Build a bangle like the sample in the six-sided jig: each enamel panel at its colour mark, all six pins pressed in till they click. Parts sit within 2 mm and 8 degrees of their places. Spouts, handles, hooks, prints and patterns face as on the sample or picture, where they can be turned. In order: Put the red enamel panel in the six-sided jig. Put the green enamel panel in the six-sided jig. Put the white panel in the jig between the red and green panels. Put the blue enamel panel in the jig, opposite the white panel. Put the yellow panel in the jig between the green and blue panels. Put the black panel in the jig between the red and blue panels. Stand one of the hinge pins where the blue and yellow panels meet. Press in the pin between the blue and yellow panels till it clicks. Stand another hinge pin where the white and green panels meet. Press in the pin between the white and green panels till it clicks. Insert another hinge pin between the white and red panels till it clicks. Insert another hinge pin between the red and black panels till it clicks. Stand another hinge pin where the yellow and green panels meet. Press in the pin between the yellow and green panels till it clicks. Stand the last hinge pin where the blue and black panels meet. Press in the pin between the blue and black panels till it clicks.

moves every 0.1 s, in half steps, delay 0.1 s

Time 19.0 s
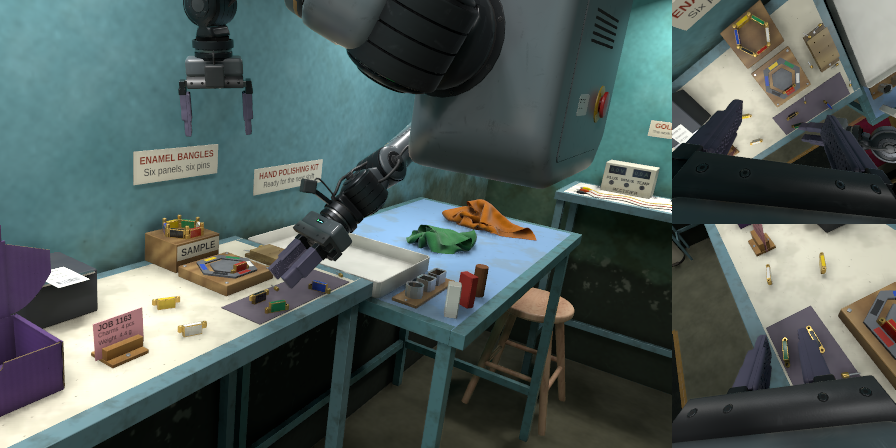C516 R483596478438564455441500581034e562523571 L448541508508599512598490517094e443460426

R502508499
hold
R500500500
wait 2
R497506499500502500490
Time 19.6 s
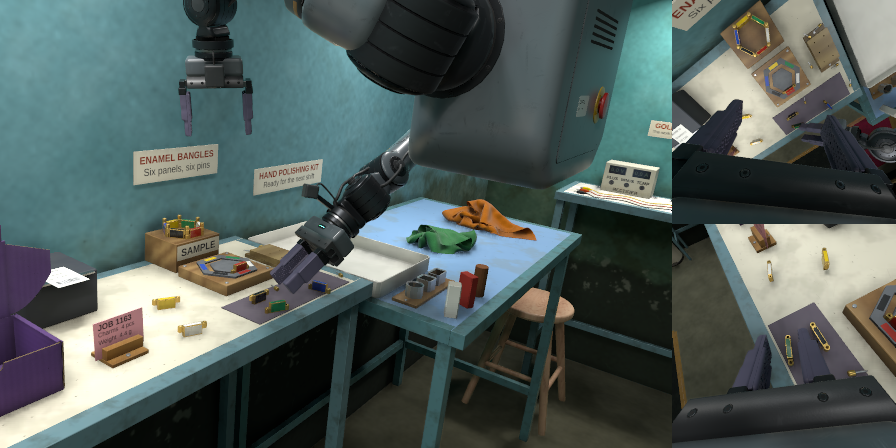C516 R483597477438564455442500581034e562525571 L448540508508599512598490517094e443460426

R494514497
R489524493500502500500
R488530491500502500500
R491530493500502500500
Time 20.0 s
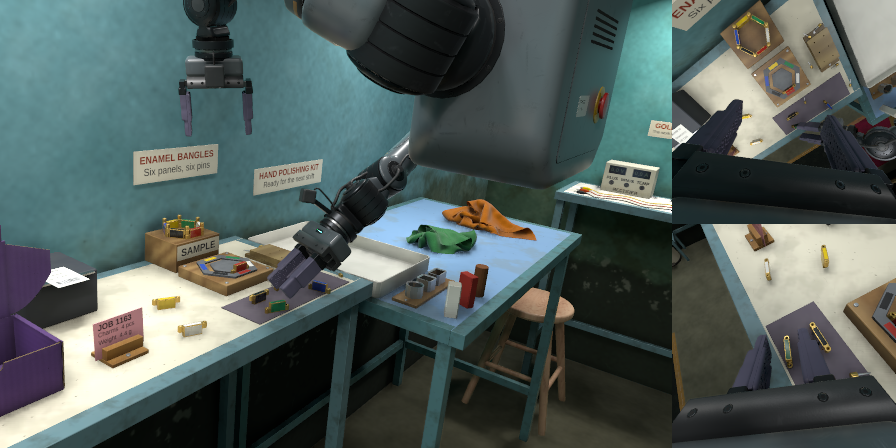C516 R482600476437564456443500582034e561527569 L448540508508599512598490517094e443460426

R495524496500502500500
R497516499
R497508499
R500504500
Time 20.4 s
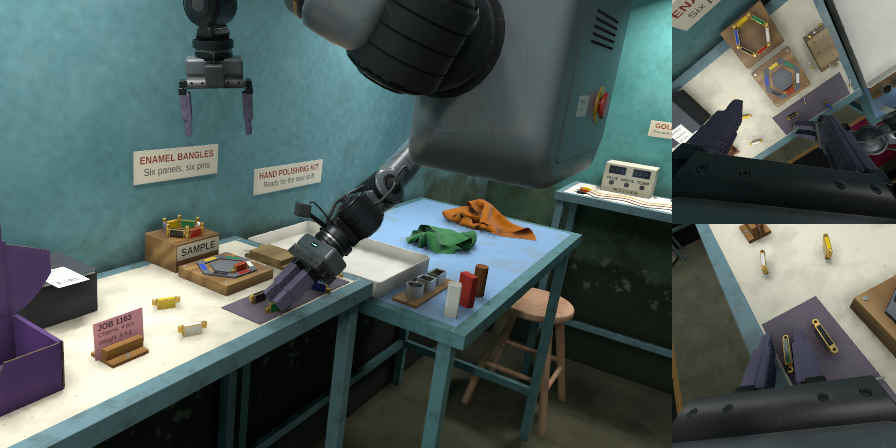C516 R480606475437564457444500583024e560531567 L448540508508599512598490517094e443460426

hold
hold
R501500502500500500476
hold
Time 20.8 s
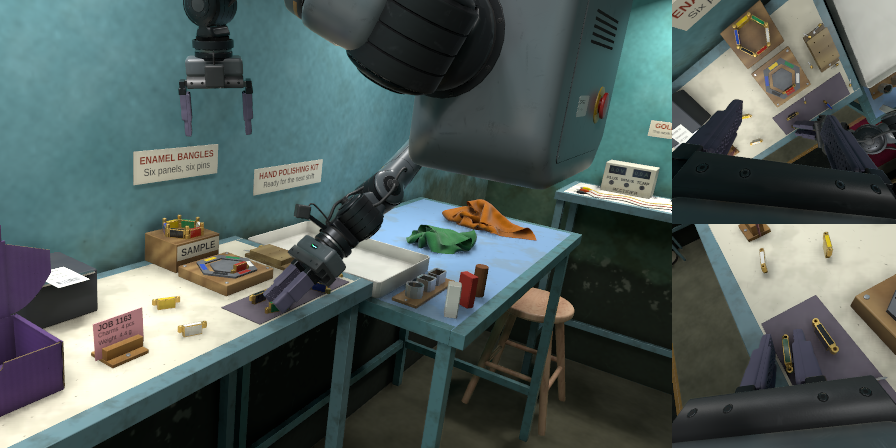C516 R480606475437564457444500583024e559531567 L448540508508599512598490517094e443460426

R500500500
hold
hold
hold
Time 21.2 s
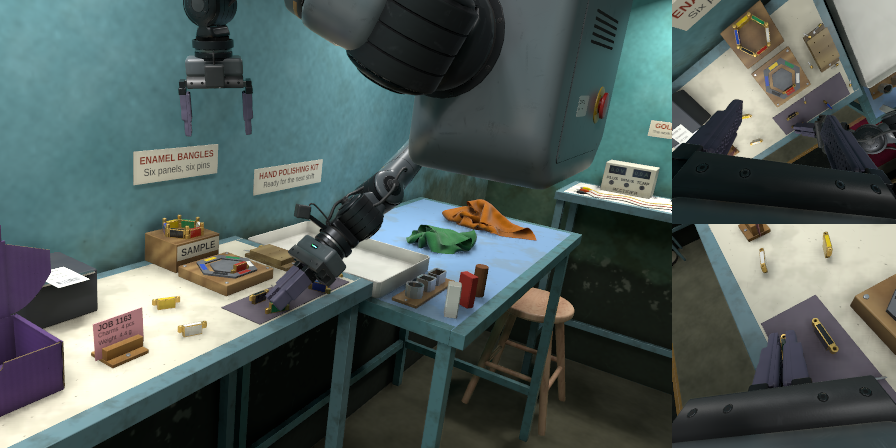C516 R480606475437564457444500583007e560531567 L448540508508599512598490517094e443460426

hold
R500494500
R500488500
R498478501
R498468504500502500500
R493462511500506500500
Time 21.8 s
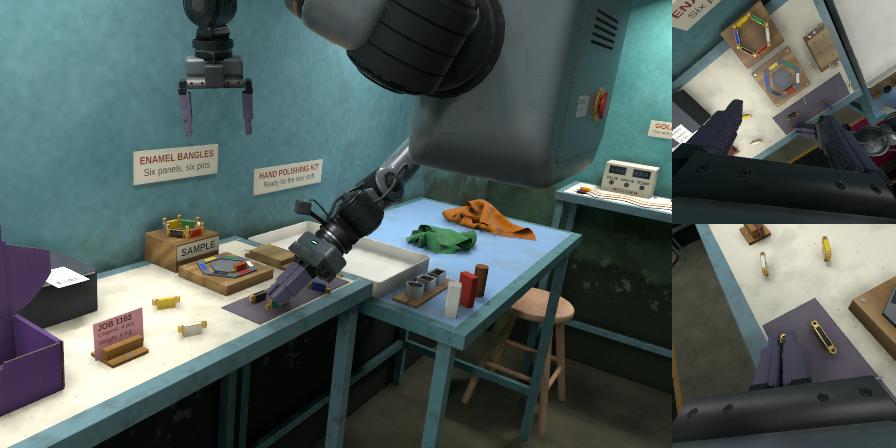C516 R480604475436564457444500583007e560530568 L448541508508599512598490517094e443460426

R485458522501510497500
R473458541501518497500
R463460559501526497500e501466513
R455468570501530497500e497468511
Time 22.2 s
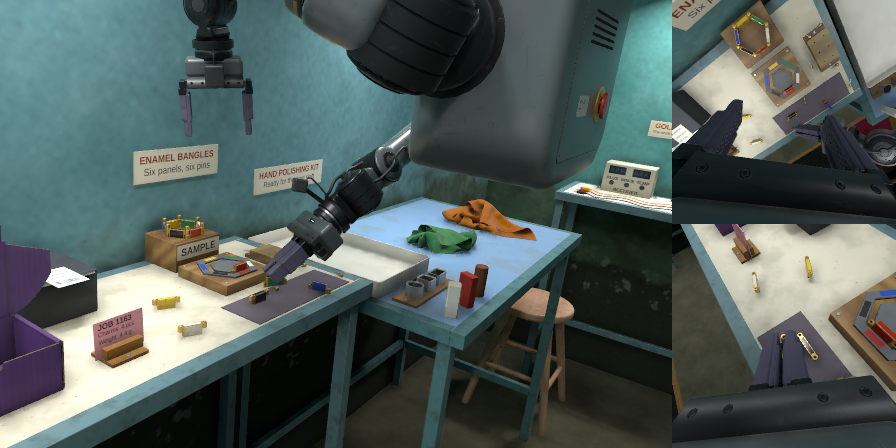C516 R477595481434565463451500587007e561525570 L448540508508599512598490517094e443460426

R449474579502534499500
R450484580502536499500
R452492577500536500500
R453502574501534502500
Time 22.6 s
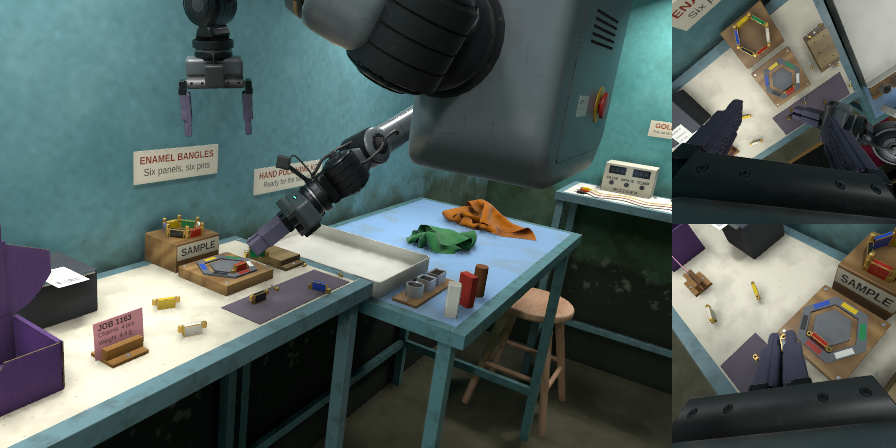C516 R466589497428566481474500597007e560520572 L448541508508599512598490517094e443460426

R454510571501532502500
R458520566499530503500
R464530558499526503500e487514489
R477534539501518502500e487514489
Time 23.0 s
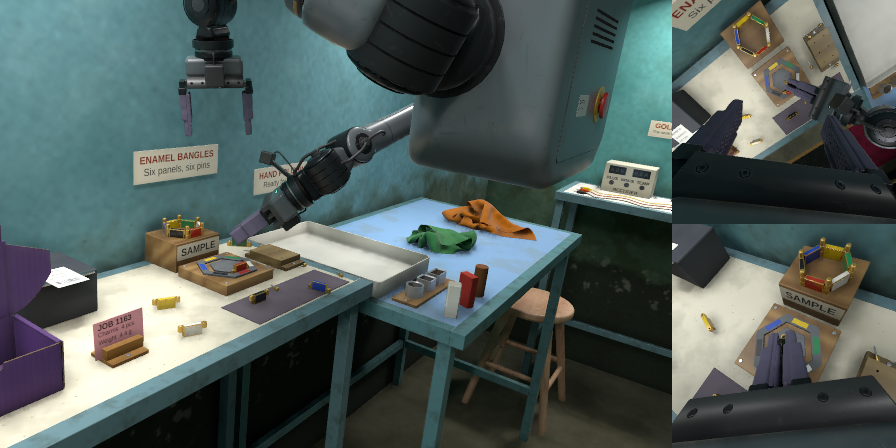C516 R456591513424565499499500600007e559521571 L448540508508599512598490517094e443460426

R485534522501512502500e489516490
R494528510
R499516503
R500506500
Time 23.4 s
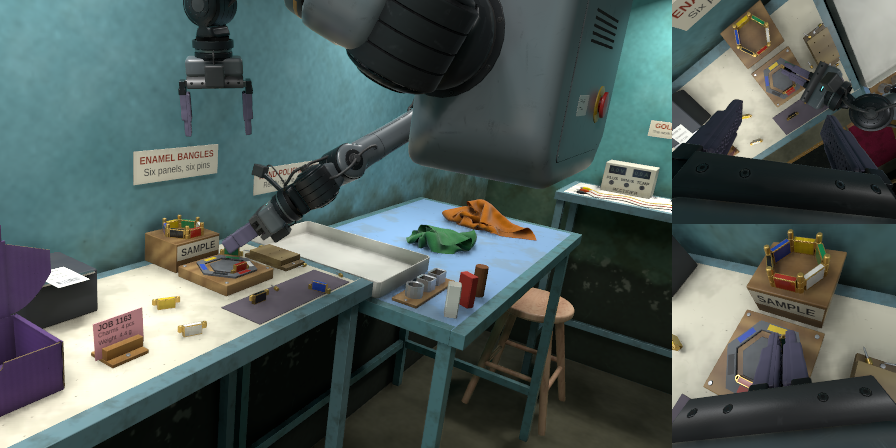C516 R452598519424564507509500600007e557524569 L448541508508599512598490517094e443460426

hold
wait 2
R500500500
R500504500
R500506500
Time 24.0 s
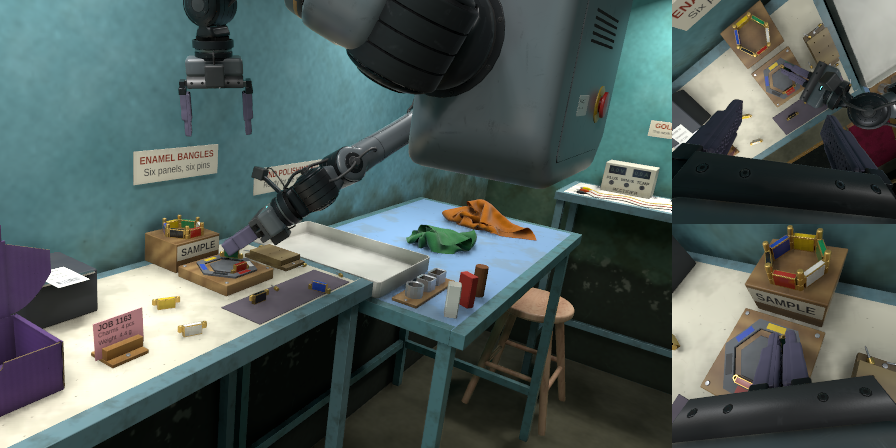C516 R452599519424564507509500600007e557525569 L448540508508599512598490517094e443460426

R500506500
R500508500
R500508500
R500506500
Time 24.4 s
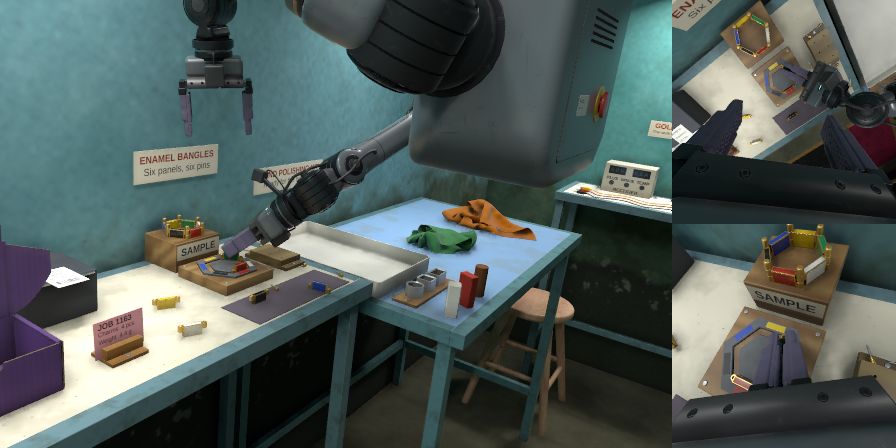C516 R452600519424564506509500600007e556525568 L448540508508599512598490517094e443460426

hold
hold
R500500500500500500510
R500500500500500500509
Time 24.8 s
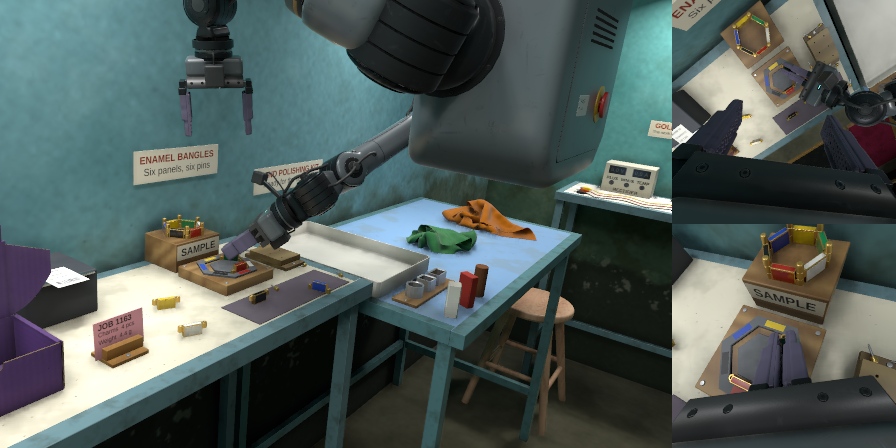C516 R452601519424564507509500600007e556526568 L448540508508599512598490517094e443460426

hold
hold
hold
R500494500
R500486500
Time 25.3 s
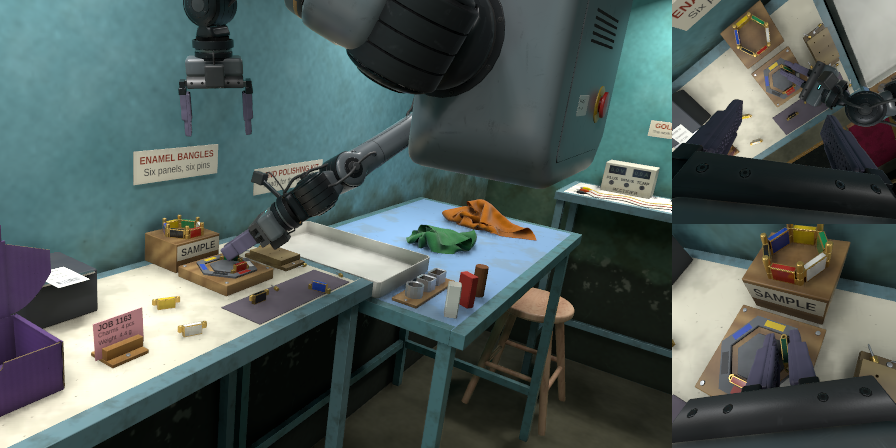C516 R452601519424564506509500600016e556526568 L448540508508599512598490517094e443460426

R499478494500498500500
R500470484500494500518
R500466461498488501500
R500468440498484501500
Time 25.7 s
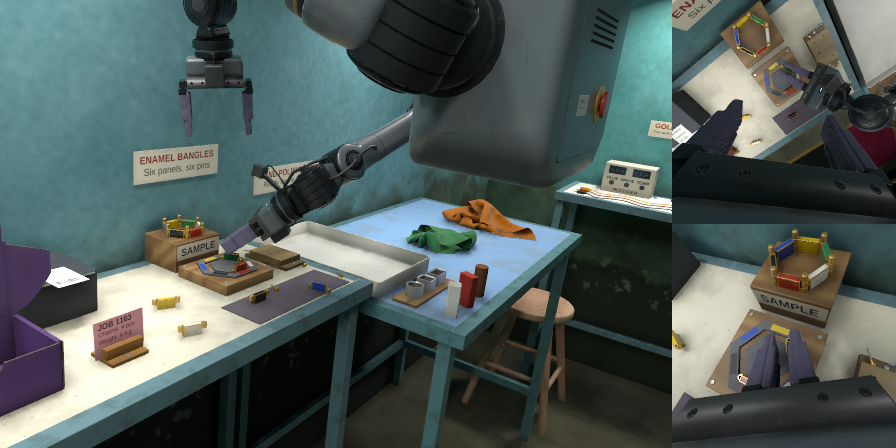C516 R452597518424564505506500600016e557524569 L448540508508599512598490517094e443460426

R498476418498478501500
R497482404499472503500
R499486396499470503500
R499492396498470504500e456502477
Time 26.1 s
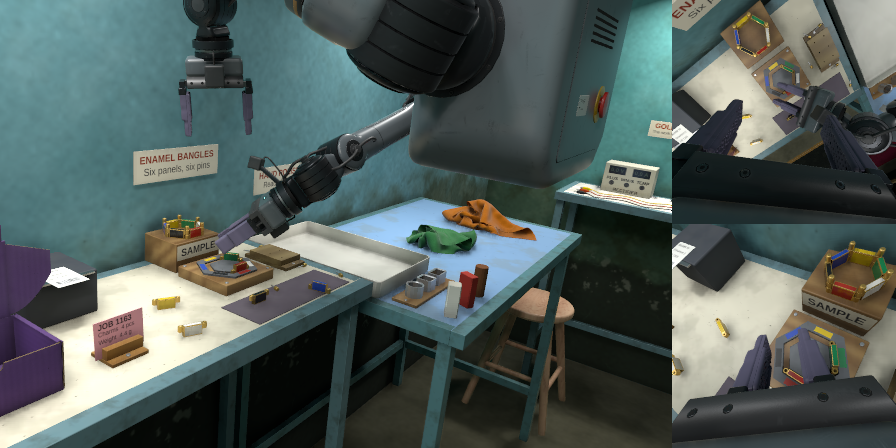C516 R452591501423563491490501599034e552524567 L448540508508599512598490517094e443460426

R499498399499472505500e457506474
R497502404499472505500
R500508401499472505500
R499512399497472506500
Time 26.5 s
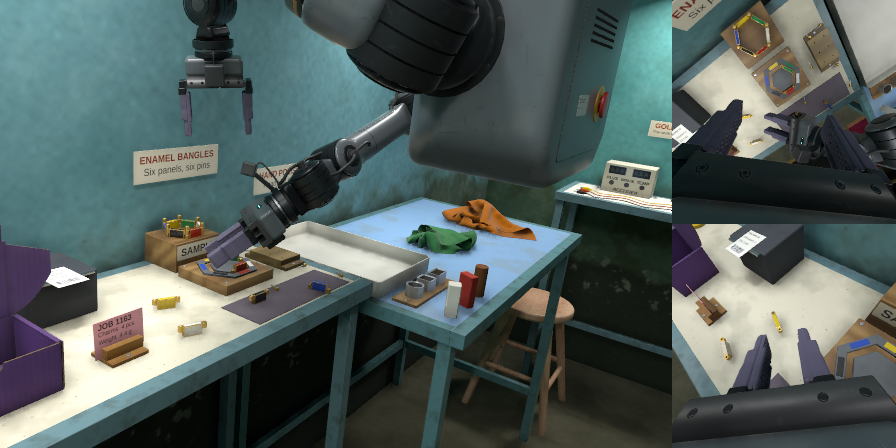C516 R452590478425560474468501595034e542525562 L448540508508599512598490517094e443460426

R499518403497472506500
R500520412497474506500
R499520431499480505500
R500522453499488505500
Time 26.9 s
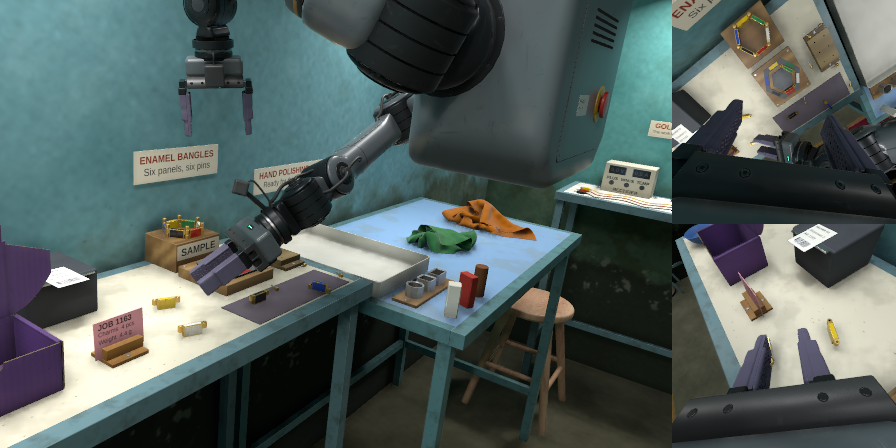C516 R451594457429556458449501586034e534531553 L448540508508599512598490517094e443460426

R500518477499494503500
R502512492
hold
hold
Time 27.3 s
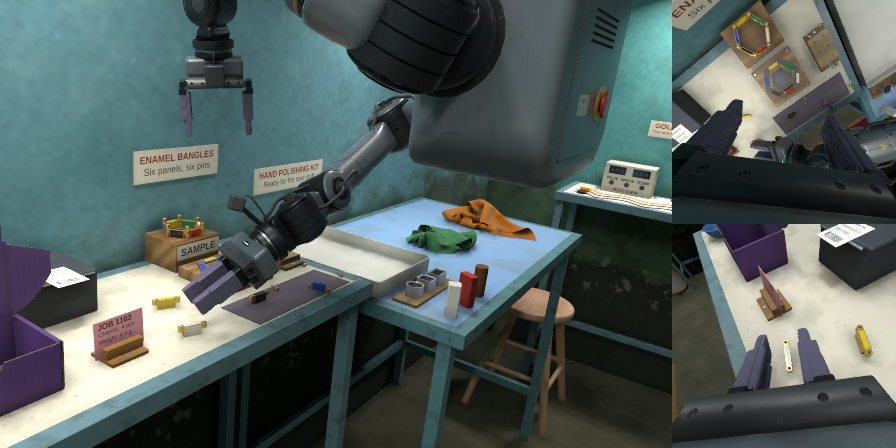C516 R451597450430554453444500583034e532534549 L448540508508599512598490517094e443460426

R500500500
hold
R499500498500500500490
R496506498
R494514497
R491524493
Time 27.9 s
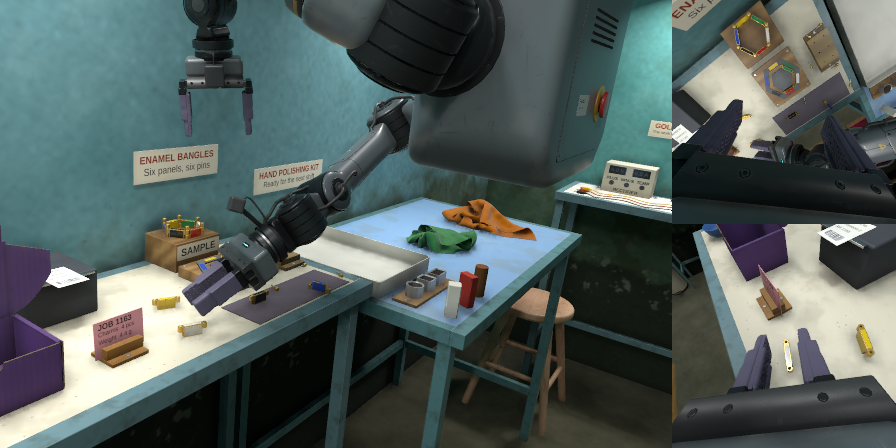C516 R451598450430554453444500583034e532534548 L448540508508599512598490517094e443460426

R489530490
R489530493500498500500
R493524495
R496516498
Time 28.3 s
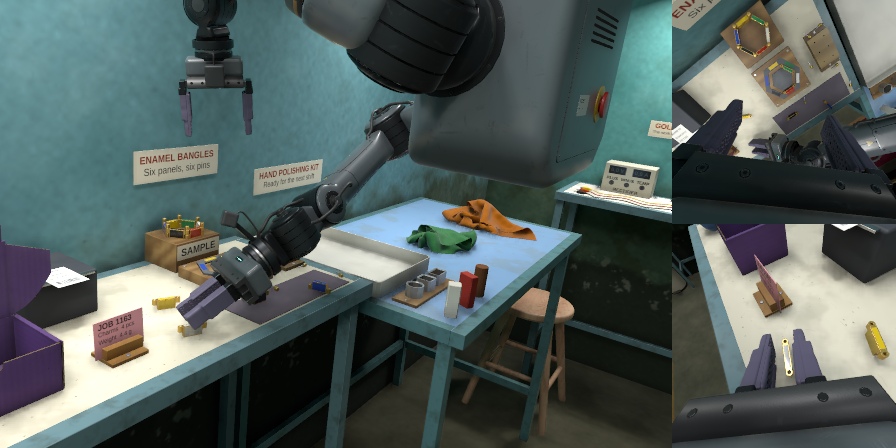C516 R449604448431555453444500583024e531537544 L448541508508599512598490517094e443460426

R500508500500500500476
hold
hold
hold
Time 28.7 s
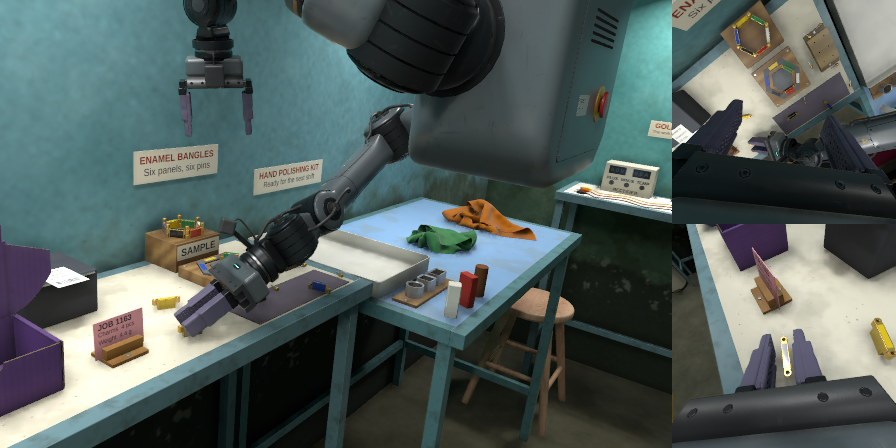C516 R449606448431554452443500582024e531538543 L448540508508599512598490517094e443460426

hold
hold
hold
R500494500
R500488500
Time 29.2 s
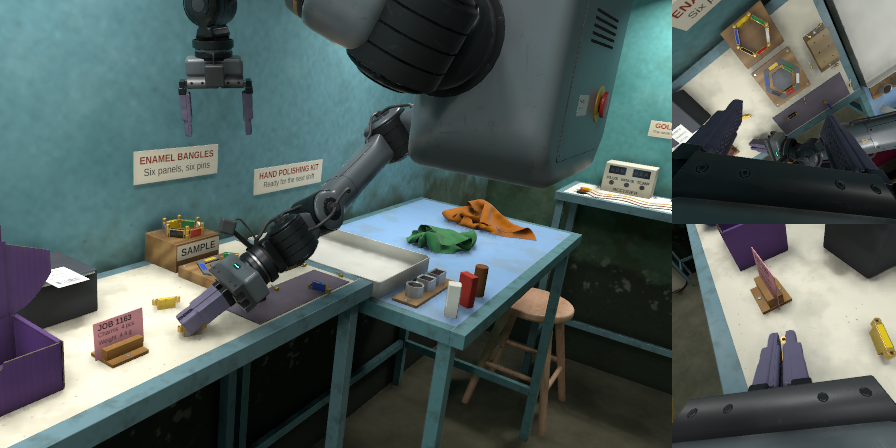C516 R449606448431554452443500582007e531538543 L448540508508599512598490517094e443460426

R498478501
R499470503500502500500
R502462515501510497500
R506458529502520492500
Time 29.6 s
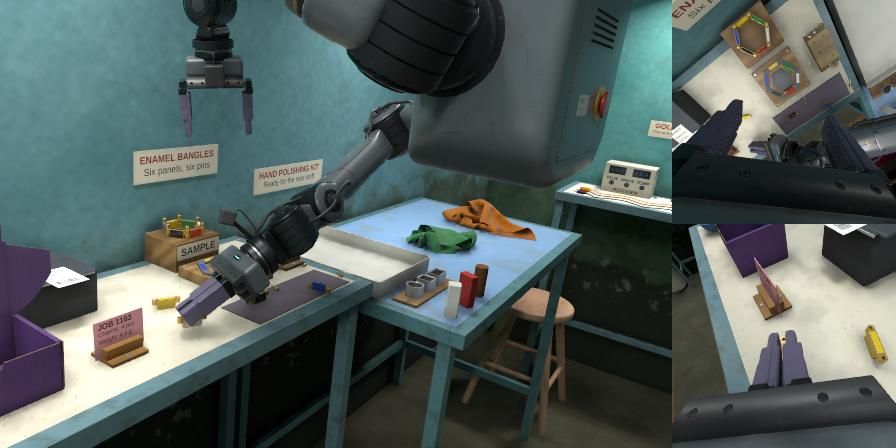C516 R448602448431554453444500583007e530536545 L448540508508599512598490517094e443460426

R509460551503536485500
R512466567503548482500
R512472576503554482500
R513476581504558484500
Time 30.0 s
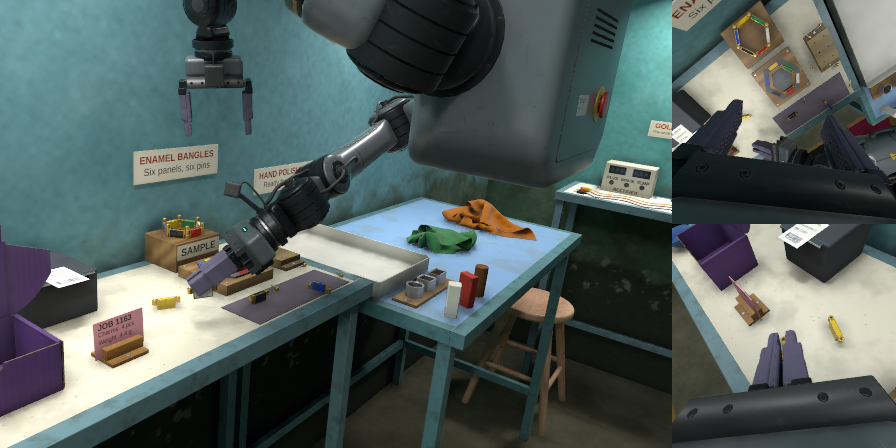C516 R450593459427562472466503594007e533534550 L448540508508599512598490517094e443460426

R513480585505564488500
R515482589504566491500
R515488593506568494500
R515496593508568498500
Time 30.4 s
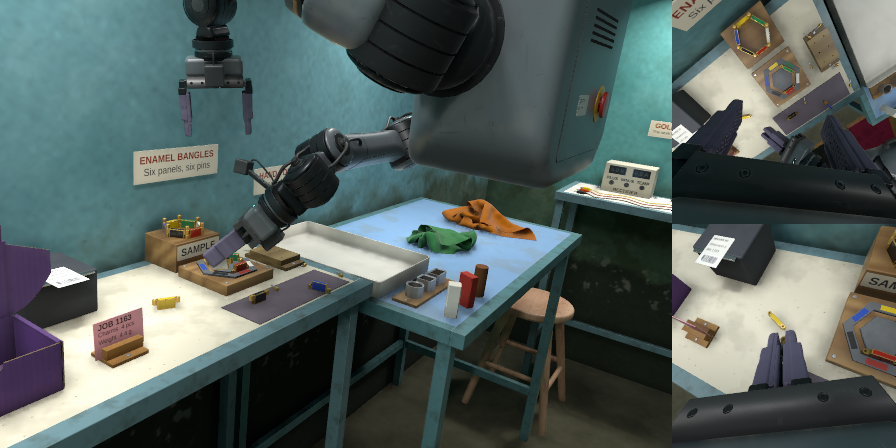C516 R453588477428569507512502599007e540545546 L448540508508599512598490517094e443460426

R515502589508566502500
R516506586509564507500
R515508589511564510500
R515514589512564512500
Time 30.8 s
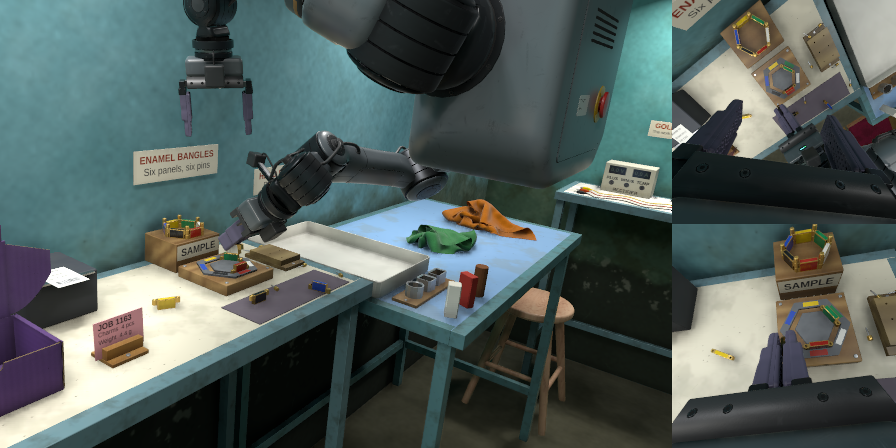C516 R457588497440567544558498581007e546555539 L448540508508599512598490517094e443460426

R515520577512556512500
R511526563512546512500
R506530543510532508500
R504530526506518506500
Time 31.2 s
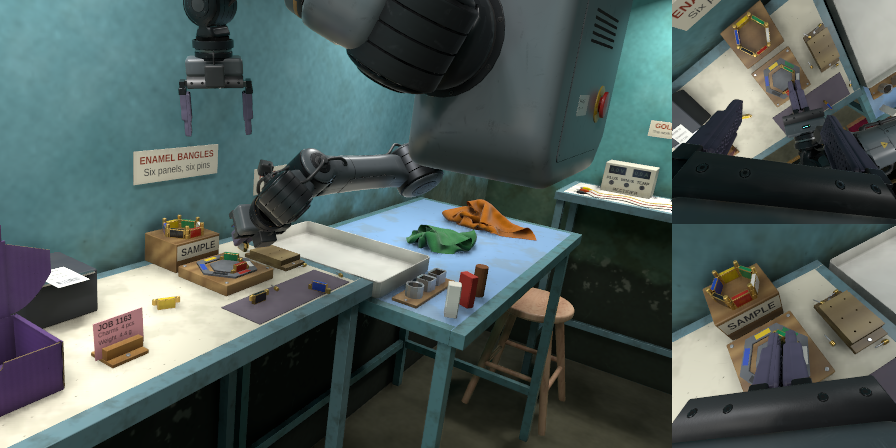C516 R460592514460557571587499550007e543553539 L448541508508599512598490517094e443460426

R503524512
R502518503
hold
hold
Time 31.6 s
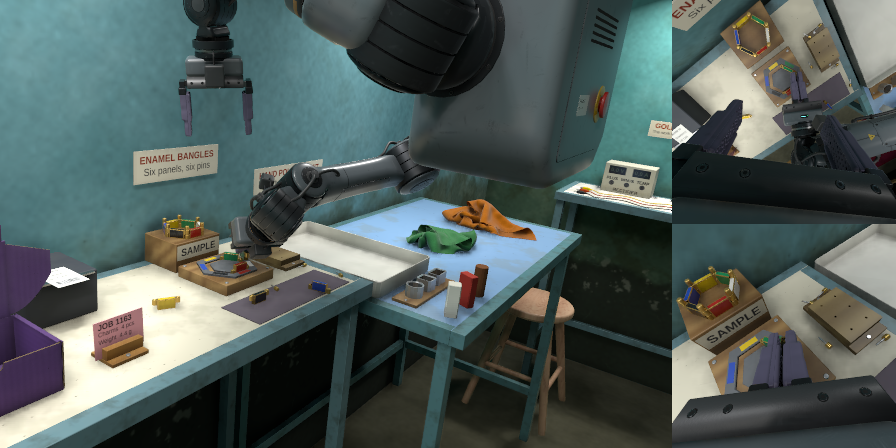C516 R460597518464554576590500543007e541552539 L448540508508599512598490517094e443460426

R499500498
hold
hold
R500502500
R500504500500502500500
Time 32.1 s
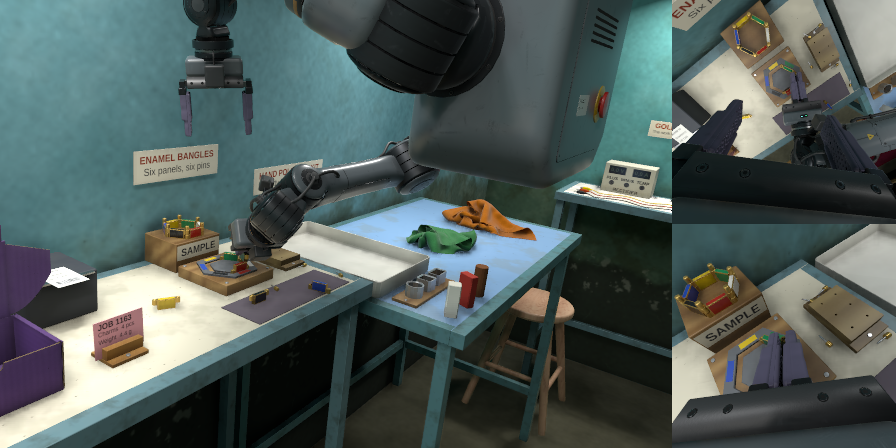C516 R460597518464554576590500543007e541552538 L448540508508599512598490517094e443460426

R500506500
R502508499
R500510500
R500512500
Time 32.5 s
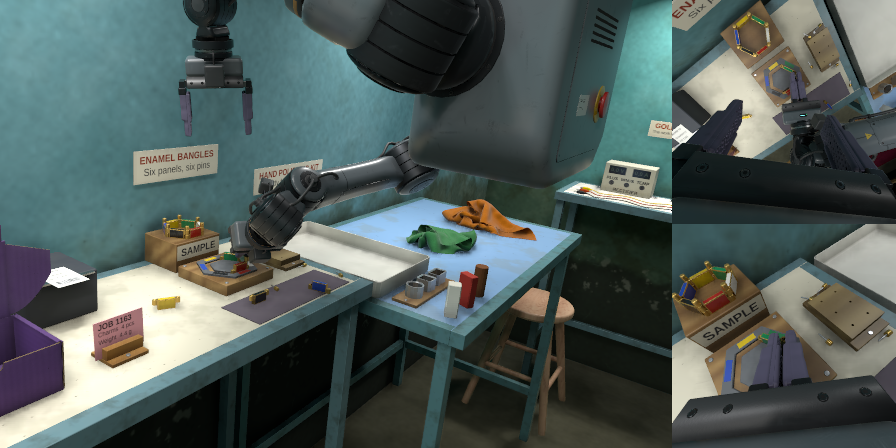C516 R460599518464554576591500542007e541552538 L448540508508599512598490517094e443460426

R502500499
hold
hold
R498500501
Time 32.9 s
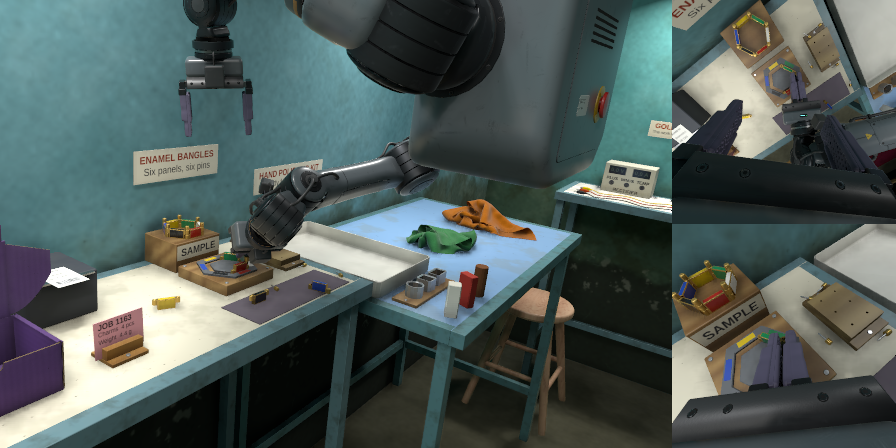C516 R460599518465554576591500542007e541553538 L448541508508599512598490517094e443460426

hold
hold
R500498500
hold
hold
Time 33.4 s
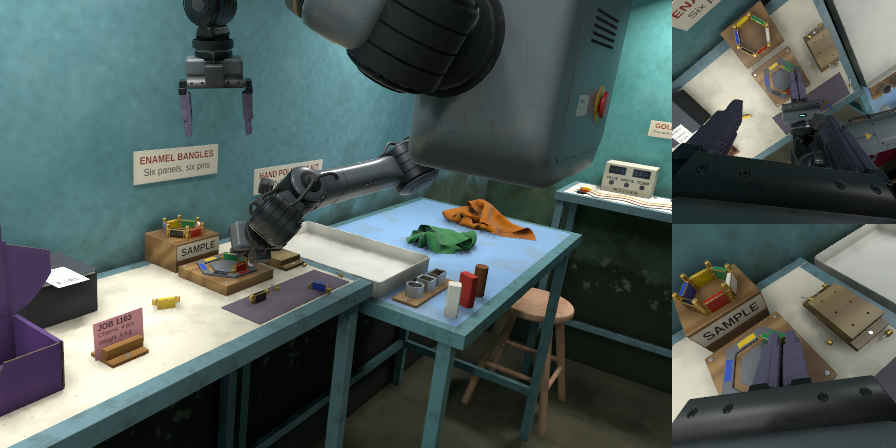C516 R460598518464554576591500542007e541552538 L448540508508599512598490517094e443460426

R501500502
hold
hold
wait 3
R500504500
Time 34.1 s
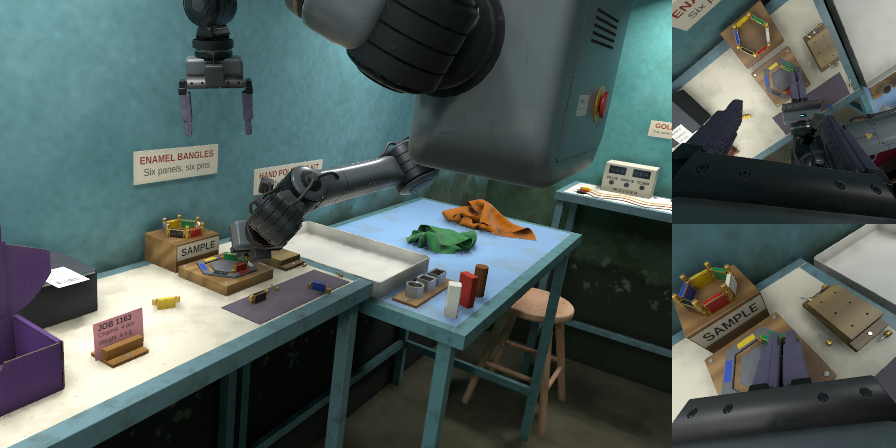C516 R460598518465554576591500542007e541552538 L448540508508599512598490517094e443460426

R500508500
R500510500
R500510500
R500508500
